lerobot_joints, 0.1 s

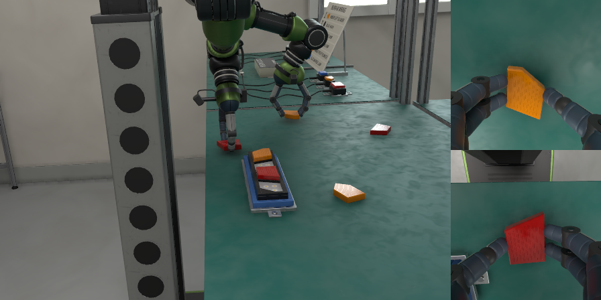R joints -89 -4 76 -4 -108 -5, 90 50 30, 0 6 -100, -8 100 6, 38, tips 0 -27 145, 12 27 146, -12 27 146. L joints 15 -12 84 -13 -107 -18, 287 300 31, 6 1 -100, -100 8 -6, 38, tips 0 27 145, 12 -28 146, -12 -28 146. Torso joints 833. Base. Camera 56 -1111 420, 2 94 -34, 100 -3 -5
{"right_j1.pos": -89.5, "right_j2.pos": -3.9, "right_j3.pos": 76.0, "right_j4.pos": -3.5, "right_j5.pos": -108.4, "right_j6.pos": -4.9, "right_grip.pos": 30, "right_thumb_x.pos": 0.0, "right_thumb_y.pos": -27.5, "right_thumb_z.pos": 145.1, "right_index_x.pos": 11.5, "right_index_y.pos": 27.2, "right_index_z.pos": 146.3, "right_middle_x.pos": -11.5, "right_middle_y.pos": 27.1, "right_middle_z.pos": 146.2, "left_j1.pos": 14.6, "left_j2.pos": -12.1, "left_j3.pos": 84.1, "left_j4.pos": -12.6, "left_j5.pos": -106.6, "left_j6.pos": -18.5, "left_grip.pos": 30, "left_thumb_x.pos": 0.0, "left_thumb_y.pos": 27.0, "left_thumb_z.pos": 145.3, "left_index_x.pos": 11.5, "left_index_y.pos": -27.6, "left_index_z.pos": 146.5, "left_middle_x.pos": -11.5, "left_middle_y.pos": -27.6, "left_middle_z.pos": 146.4, "t1.pos": 833.1, "forward.pos": 0.0, "left.pos": 0.0, "turn_left.pos": 0.0}

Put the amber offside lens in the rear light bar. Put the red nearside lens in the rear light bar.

{"right_j1.pos": -89.8, "right_j2.pos": -9.2, "right_j3.pos": 84.8, "right_j4.pos": -3.6, "right_j5.pos": -106.4, "right_j6.pos": -4.4, "right_grip.pos": 18, "right_thumb_x.pos": 0.0, "right_thumb_y.pos": -19.3, "right_thumb_z.pos": 143.3, "right_index_x.pos": 11.5, "right_index_y.pos": 20.5, "right_index_z.pos": 144.6, "right_middle_x.pos": -11.5, "right_middle_y.pos": 20.4, "right_middle_z.pos": 144.5, "left_j1.pos": 13.8, "left_j2.pos": -16.8, "left_j3.pos": 91.3, "left_j4.pos": -12.8, "left_j5.pos": -104.4, "left_j6.pos": -16.8, "left_grip.pos": 18, "left_thumb_x.pos": 0.0, "left_thumb_y.pos": 18.3, "left_thumb_z.pos": 143.4, "left_index_x.pos": 11.5, "left_index_y.pos": -20.0, "left_index_z.pos": 144.7, "left_middle_x.pos": -11.5, "left_middle_y.pos": -20.0, "left_middle_z.pos": 144.6, "t1.pos": 833.1, "forward.pos": 0.0, "left.pos": 0.1, "turn_left.pos": 0.0}
